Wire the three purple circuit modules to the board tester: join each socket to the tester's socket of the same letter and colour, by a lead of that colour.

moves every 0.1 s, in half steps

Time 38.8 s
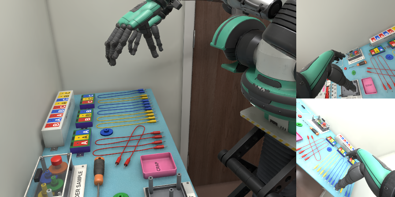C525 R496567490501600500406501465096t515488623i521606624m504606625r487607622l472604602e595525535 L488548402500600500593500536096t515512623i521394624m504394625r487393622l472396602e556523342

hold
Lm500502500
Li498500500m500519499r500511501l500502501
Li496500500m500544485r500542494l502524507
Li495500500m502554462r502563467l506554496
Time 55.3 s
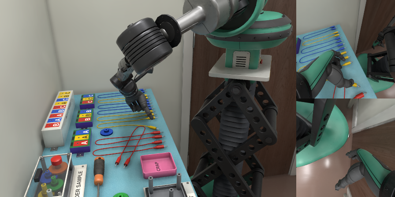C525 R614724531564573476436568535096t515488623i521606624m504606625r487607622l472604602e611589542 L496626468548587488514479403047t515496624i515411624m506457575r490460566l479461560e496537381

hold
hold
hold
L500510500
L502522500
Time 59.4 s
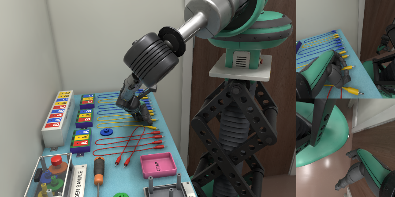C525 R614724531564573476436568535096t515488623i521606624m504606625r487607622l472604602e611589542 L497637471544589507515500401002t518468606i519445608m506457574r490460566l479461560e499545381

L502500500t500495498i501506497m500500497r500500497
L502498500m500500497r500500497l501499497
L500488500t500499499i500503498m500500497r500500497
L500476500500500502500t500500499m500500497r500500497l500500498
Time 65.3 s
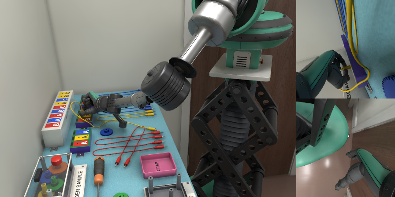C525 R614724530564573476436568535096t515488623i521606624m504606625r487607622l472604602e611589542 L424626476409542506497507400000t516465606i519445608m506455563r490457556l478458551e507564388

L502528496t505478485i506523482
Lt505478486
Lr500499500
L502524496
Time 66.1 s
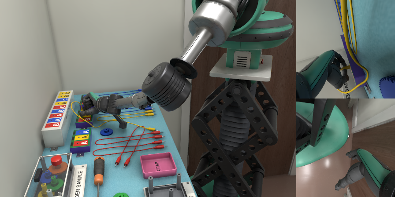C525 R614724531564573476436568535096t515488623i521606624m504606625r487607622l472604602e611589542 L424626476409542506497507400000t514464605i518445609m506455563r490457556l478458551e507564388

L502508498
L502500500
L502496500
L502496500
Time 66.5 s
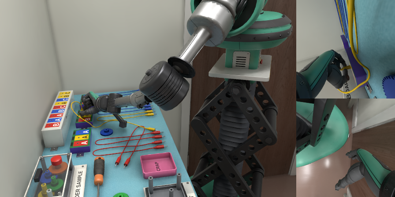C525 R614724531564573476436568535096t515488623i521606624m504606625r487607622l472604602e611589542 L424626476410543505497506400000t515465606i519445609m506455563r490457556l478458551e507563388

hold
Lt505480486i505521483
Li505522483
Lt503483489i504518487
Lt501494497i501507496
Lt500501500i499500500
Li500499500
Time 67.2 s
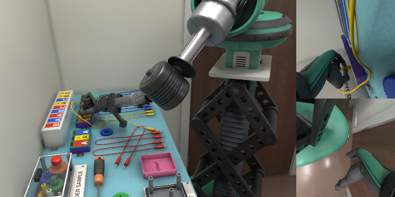C525 R614724531564573476436568535096t515488623i521606624m504606625r487607622l472604602e611589542 L425625476410543506497506400001t516465606i518444609m506455563r490457556l478458551e507563388

Lt500502500i500498500
Lt500503499i500498499
Lt500506500i499494499m500500502r500501501l500501501
Lt501505500i499492499m500501506r500500503
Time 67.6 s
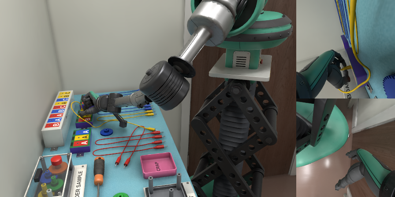C525 R614724531564573476436568535096t515488623i521606624m504606625r487607622l472604602e611589542 L425625476410543505497506400007t516470606i518441609m506455563r490457556l478458551e507563388

Lt501501500i499495499m500500506r500501504l501502505
Lm500500506r500503505l501501503
L502498500t501498500i500501500m500501505r500502506l501501505
L514488499m500501504l500501504
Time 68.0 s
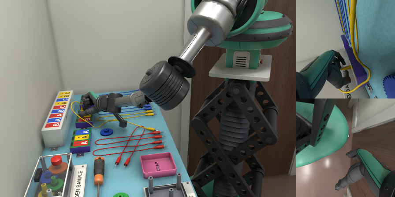C525 R614724531564573476436568535096t515488623i521606624m504606625r487607622l472604602e611589542 L425625476410543505497506400010t517471606i518436608m506456571r490460562l479460556e507563387

L528476498500500498500m500500502r500500502l500501504
L538460495497504486500m500500501r500500502
L547446493492506473500m500500501
L551440487490508465500
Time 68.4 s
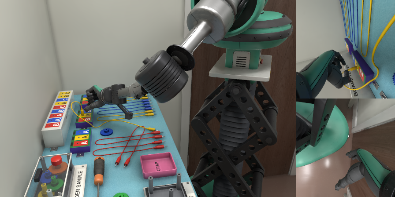C525 R614724530564573476436568535096t515488623i521606624m504606625r487607622l472604602e611589542 L432618475414551506495504400008t517470606i518436608m506457574r490460566l478461559e504552381

L555444484489510461500
L557452480489510459500
L558458478491508459500
L558464476491508461500
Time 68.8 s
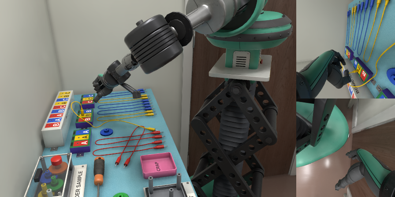C525 R614724531564573476436568535096t515488623i521606624m504606625r487607622l472604602e611589542 L445608471432573506490499401008t517470606i518436608m507457574r490460566l478461560e501533374

L564470476489508461500
L570478475489508457500
L574484471489510455500
L582492467487512451500
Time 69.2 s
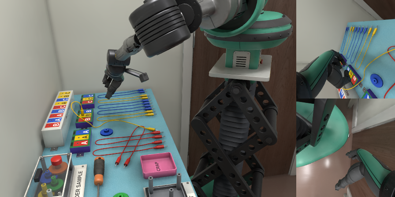C525 R614724531564573476436568535096t515488623i521606624m504606625r487607622l472604602e611589542 L460604465456590503483495402008t517470606i518436608m507457574r490460566l478461560e504525370

L588504466485512447500
L588516466486512445500
L586530466486512445500
L580546467486512445500e481510517
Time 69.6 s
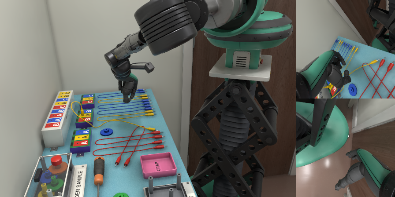C525 R614724530564573476436568535096t515488623i521606624m504606625r487607622l472604602e611589542 L480608458493600496472495404008t517470606i518436608m507457574r490460566l478461560e506524368

L572560471486512445500e468516528
L556570478487510449500e457524541
L541574483487510455500e457536549
L523566491490508463500e461540552
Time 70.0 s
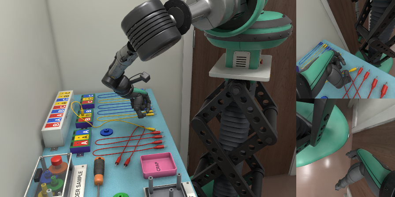C525 R614724531564573476436568536096t515488623i521606624m504606625r487607622l472604602e611589542 L494621452528595486463498407008t517470606i518436608m507457574r490460566l478461560e498529376

L512556497494506472500
L506542498495504484500
L502528500497502492500
L500512500
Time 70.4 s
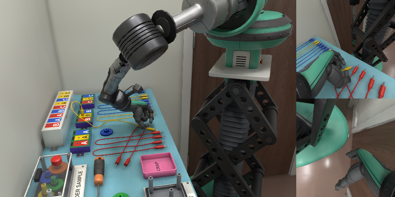C525 R614724530564573476436568535096t515488623i521606624m504606625r487607622l472604602e611589541 L496631452541589482460500408008t517470606i518436608m507457574r490460566l478461560e493536384

hold
hold
hold
hold
L502508504
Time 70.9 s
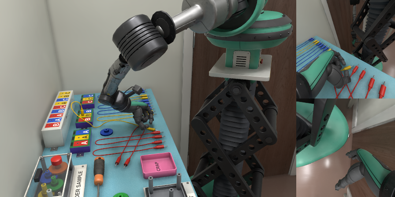C525 R614724531564573476436568535096t515488623i521606624m504606625r487607622l472604602e611589541 L496631452542589482460500408008t517470606i518436608m507457574r490460566l478461560e493536384

L503516508
L505524508500498500500
L504524506
L502522504
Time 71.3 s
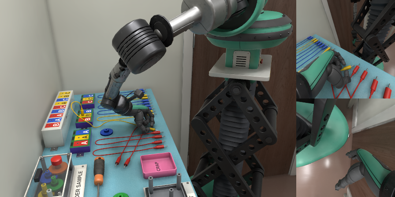C525 R614724531564573476436568535096t515488623i521606624m504606625r487607622l472604602e611589541 L497636453542589482461500408008t517470606i518436608m507457574r490460566l478461560e493539386

L500514502
L500508500
hold
hold
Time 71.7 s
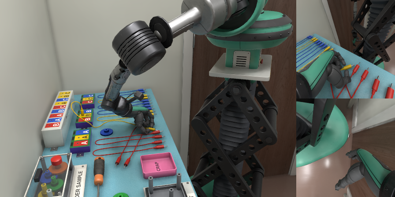C525 R614724531564573476436568535096t515488623i521606624m504606625r487607622l472604602e611589541 L497637454542589482461500408008t518470606i518437608m507457574r490460566l478461560e492540387

hold
hold
hold
Lt500495500i501505500
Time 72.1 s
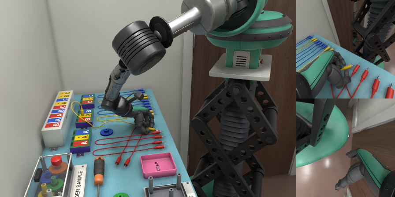C525 R614724531564573476436568535096t515488623i521606624m504606625r487607622l472604602e611589541 L497637454542589482461500408008t518470606i518437608m507457574r490460566l478461560e492540387

hold
Li501505500
Li500505500
Lt499499500i500502500
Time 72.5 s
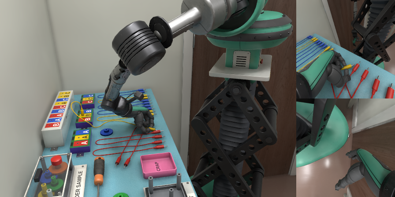C525 R614724530564573476436568535096t515488623i521606624m504606625r487607622l472604602e611589541 L497637454542589482461500408002t518466606i519442608m507457574r490460566l478461560e492540387

Lt499500499i500502499
Lt500496498i501505498m500500497r500500497l501499498
Lt500493497i501507497
Li501507497m500500497r500500497l501499497
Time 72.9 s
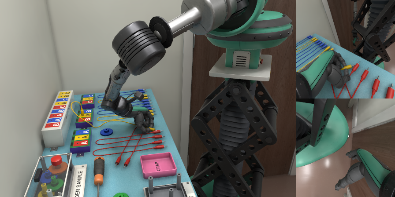C525 R614724531564573476436568535096t515488623i521606624m504606625r487607622l472604602e611589541 L497637454542589482461500408000t518465606i519444607m507457571r490459563l479460558e492540387

Lm500500497r500500497
Lm500500497r500500497l500500498
Li501507497m500500497r500500497l500500498
Lm500500497r500500497l500500498
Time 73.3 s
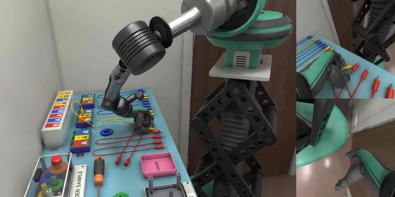C525 R614724531564573476436568535096t515488623i521606624m504606625r487607622l472604602e611589541 L497637454542589482461500408000t518465606i519444607m507457568r490460560l479460555e492540387

hold
Lt500493497m500500497r500499497l500499498
L500496498
L500486498500500502500
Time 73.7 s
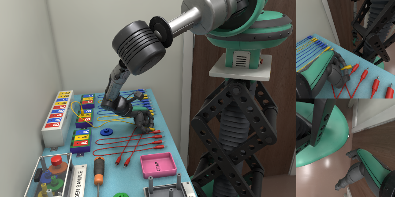C525 R614724531564573476436568535096t515488623i521606624m504606625r487607622l472604602e611589541 L497637453541589482461500408000t517465606i519444608m507457564r490459557l478459552e492539387

L498470500502498506500t501494498i501506497m500499498r499499499l500499498
L494450504505498512500t501496499i501504498
L483430509507496520500t501497499m500499500l501500500
L469414516508494531500m500500502r500500501e523448455
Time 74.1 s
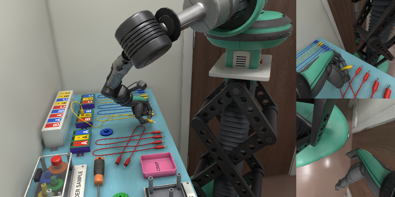C525 R614724531564573476436568535096t515488623i521606624m504606625r487607622l472604602e611589541 L494625455531594486463498407001t518466607i519444608m507455563r490458556l478459551e495534380

L450408525510494537500r500500502l501501502
L432410536511494541500t500496498m500500502
L415420543513494543500
L405430546513492543500
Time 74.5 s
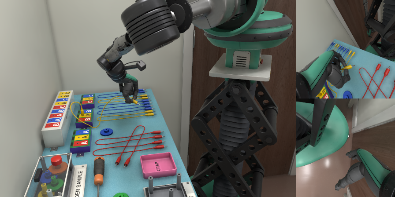C525 R614724531564573476436568535096t515488623i521606624m504606625r487607622l472604602e611589542 L478608463501600495468496405001t517466606i519444608m507455565r490458558l479459553e499526374

L401442550513492543500
L396452551513492543500
L394460553513494545500t501495498i501505498e476492525
L390468553513494545500m500500499r500499499l500499499e472492530
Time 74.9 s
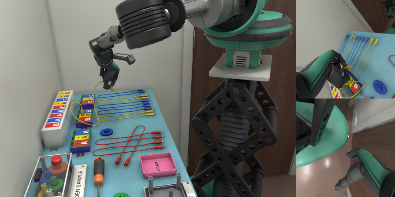C525 R614724530564573476436568535096t515488623i521606624m504606625r487607622l472604602e611589542 L454597474470595504475496403001t517466606i519444608m507455566r490458558l479459553e496524378

L390476555513492545500t501494497i501506497m500500498r500499498e470498536
L388484555513492545500t501493497i501507496l500499498e469508542
L388488555513494545500t501492497e469510546
L386496553513494545500m500500499
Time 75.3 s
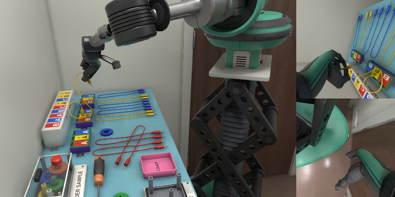C525 R614724530564573476436568535096t515488623i521606624m504606625r487607622l472604602e611589542 L430593486442581510481498402000t518465606i519444608m507455564r490457557l478458551e489524387

L384504553515492547500
L384512555515492547500r500499499
L392524551513494543500
L405536542511494539500
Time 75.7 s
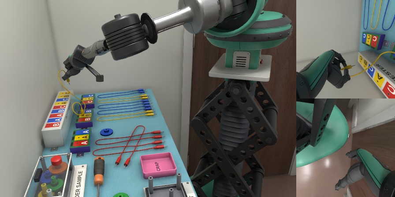C525 R614724531564573476436568535096t515488623i521606624m504606625r487607622l472604602e611589542 L405595497420558513486502401000t518465607i519444608m507455563r490457556l478458551e484535400

L428548527510494533500
L457556513506494524500
L480552503505496516500
L494540498501498510500
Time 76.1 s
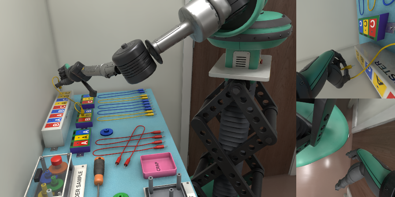C525 R614724531564573476436568535096t515488623i521606624m504606625r487607622l472604602e611589542 L397604500411544513488505401000t518465607i519444608m507455563r490457556l478458551e488554410

L498526496t501494497
L500512498t500496498i500504498
L500506500500500502500m500500501r500501501l500501501
Lm500500502r500501502
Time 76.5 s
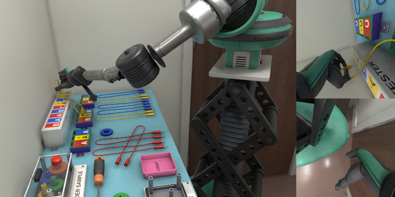C525 R614724531564573476436568535096t515488623i521606624m504606625r487607622l472604602e611589542 L397606499411543513488504401001t517466607i519444608m507455563r490457556l478458551e490558412

Ll501501502
Lm500500502
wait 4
L502500500
hold
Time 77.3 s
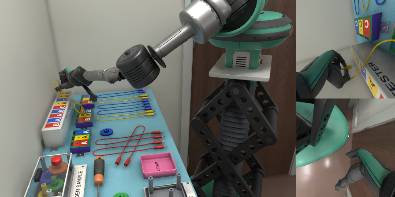C525 R614724531564573476436568535096t515488623i521606624m504606625r487607622l472604602e611589542 L397606500410543513488504401001t517466606i519444608m507456566r490458558l479459553e490558412

hold
hold
L502506498
L502510496
L502510498
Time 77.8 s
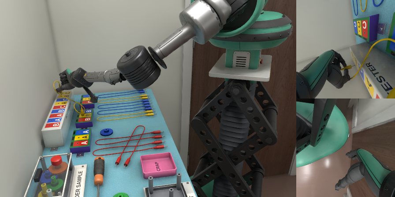C525 R614724531564573476436568535096t515488623i521606624m504606625r487607622l472604602e611589542 L397608499410543513488504401001t517466606i519444608m507456566r490458558l479459553e491559412

L500506500
L502510500
L502510500
L500508500
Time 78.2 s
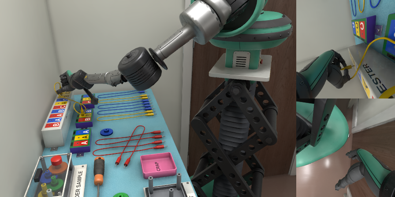C525 R614724531564573476436568535096t515488623i521606624m504606625r487607622l472604602e611589542 L397610499410543513488504401001t517466606i519444608m507456566r490458558l479459553e491560412

hold
hold
hold
hold
L500506498t501493497i501507496r500501501l500500501
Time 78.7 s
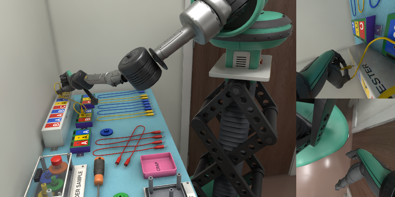C525 R614724531564573476436568535096t515488623i521606624m504606625r487607622l472604602e611589542 L397610499410543513488504401001t517466606i519444608m507456566r490458558l479459553e491560413

L498514498t501489495i502510494
L498520498t502487493i503513492m500500499r500500499l500500499
L498520498t502485492i503515491m500500498l500499498
L498524496t503482490i504517489r500499498
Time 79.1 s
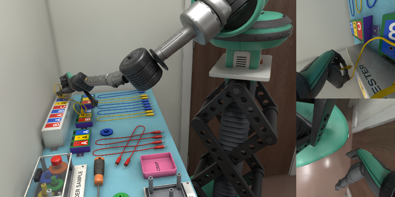C525 R614724531564573476436568535096t515488623i521606624m504606625r487607622l472604602e611589542 L397612499410542513488505401000t516465606i519444608m507456565r490458558l478459553e492561414

L500528496t504480488i504519487m500499498
L500530496t505479487i505521485r500499499
L500530496t505477484i505523482
L500530496
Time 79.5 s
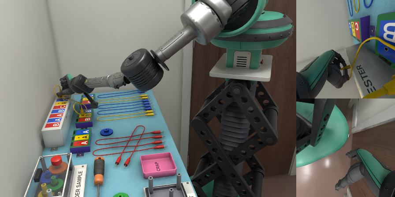C525 R614724530564573476436568535096t515488623i521606624m504606625r487607622l472604602e611589542 L397613499410542513488505401000t515464606i518444609m507455563r490457557l478458551e492562415

L500530496t506477485l500500499
hold
hold
L502520496
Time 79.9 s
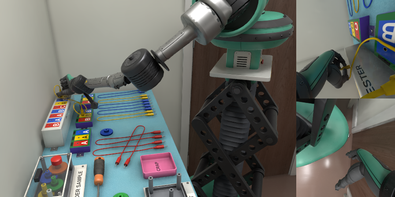C525 R614724530564573476436568535096t515488623i521606624m504606625r487607622l472604602e611589542 L397614499410542513488505401000t514463605i518444609m507455563r490457556l478458551e492562416

L502510498
L502504500
L502498500
L502498500
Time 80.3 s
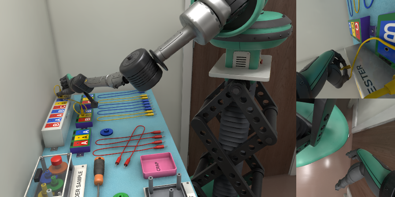C525 R614724531564573476436568535096t515488623i521606624m504606625r487607622l472604602e611589542 L397613499411543513488504401000t515464606i519444609m507455563r490457556l478458551e492561414

L502498500500500500500
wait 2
Lt505479489i504521487m500501501l500500501
L504498500t503494505i500505504m500501505r500502503l500500503
L516490497t500521516i497481513m499500507r500502507l501501505
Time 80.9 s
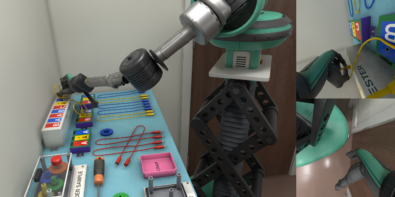C525 R614724531564573476436568535096t515488623i521606624m504606625r487607622l472604602e611589542 L397613499411543513488505401000t516464609i519444611m507456565r490458557l478458552e492561414

L528482494500498496500t500528514i497470512m499501509r500502508l501502504
L543466493499496484500t499531509i497466508m500501507l500501503
L561452490498496472500t499517502i499483502r500501503
L581448483495494462500t500506500i500495500l500500502
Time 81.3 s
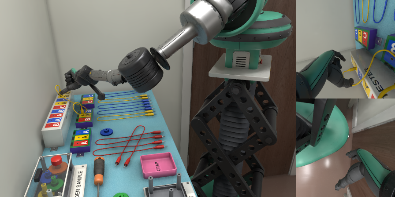C525 R614724530564573476436568535096t515488623i521606624m504606625r487607622l472604602e611589542 L404608498414549511490505401044t515493623i515411624m506457574r490460565l478460556e492557404

L598454476493490453500t500501500i500501500r500500501
L612462473493490447500l501501503
L618472472492490443500
L620484472492490443500
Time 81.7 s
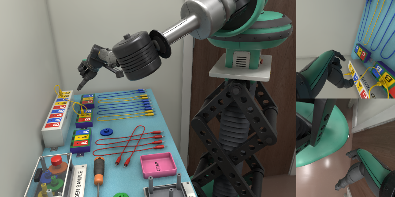C525 R614724531564573476436568535096t515488623i521606624m504606625r487607622l472604602e611589542 L429600492438578502499502400047t515496623i515411624m506457574r490460566l479461559e491544392

L620492472492490443500
L618502470492490441500
L618508470492490441500
L616518470492488443500
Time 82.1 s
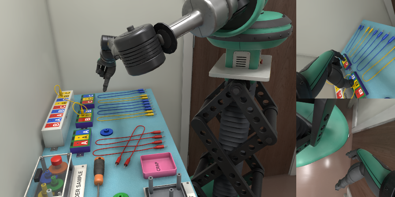C525 R614724531564573476436568535096t515488623i521606624m504606625r487607622l472604602e611589542 L456600486474596494506496400047t515496623i515411624m506457574r490460566l479461560e493540385

L614528471492488443500
L612538471494490443500
L608548473494490443500
L596560476494490445500
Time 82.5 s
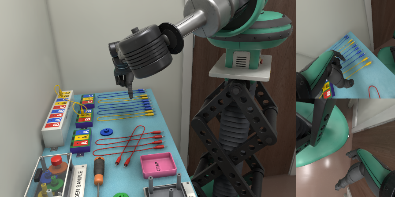C525 R614724531564573476436568535096t515488623i521606624m504606625r487607622l472604602e611589542 L481608479513599489510488401047t515496623i515411624m506457574r490460566l479461560e496541382

L580568479493490449500
L555566486495492460500
L533560492496494470500
L516548495497496480500
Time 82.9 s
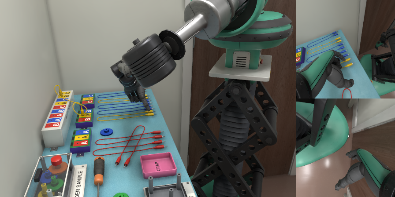C525 R614724530564573476436568535096t515488623i521606624m504606625r487607622l472604602e611589542 L494622476543590487511480403047t515496623i515411624m506457574r490460566l479461560e498546383

L506534498499498490500
L502516500
L500504500500500500500
L500500500
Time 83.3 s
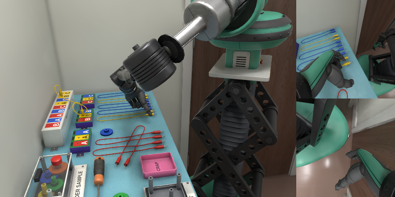C525 R614724531564573476436568535096t515488623i521606624m504606625r487607622l472604602e611589542 L495626476547587487511479403047t515496623i515411624m506457574r490460566l479461560e498549385

hold
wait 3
L500510500
L500522500
L500526500
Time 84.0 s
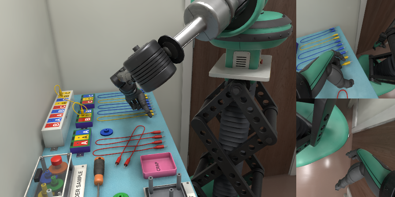C525 R614724531564573476436568535096t515488623i521606624m504606625r487607622l472604602e611589542 L495628476547587487511479403047t515496623i515411624m506457574r490460566l479461560e498550385

L500520498
L501510490
L501502478
L504502464
